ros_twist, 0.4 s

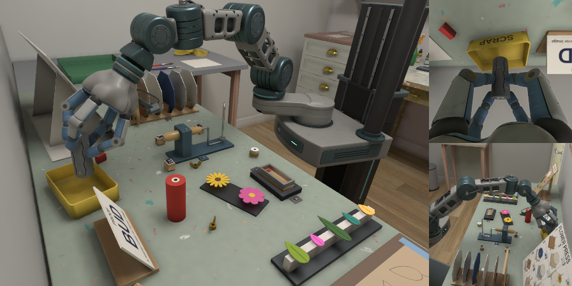R 792 259 126, 61 19 -77, 32 83 45, 37, tips 0 -28 157, 29 0 157, 0 28 157, -28 0 156. Camera 688 820 411, -27 -84 -48, -96 28 4

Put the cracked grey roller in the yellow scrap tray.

twist: {linear: {x: 0.026, y: 0.005, z: -0.094}, angular: {x: 0.00, y: 0.02, z: 0.00}}
gripper: {position: 0.023}
thumb: {thumb_x: 0.000, thumb_y: 0.000, thumb_z: 0.000}
index: {index_x: 0.002, index_y: -0.003, index_z: 0.000}
middle: {middle_x: 0.000, middle_y: 0.000, middle_z: 0.000}
ring: {ring_x: 0.000, ring_y: -0.003, ring_z: 0.000}
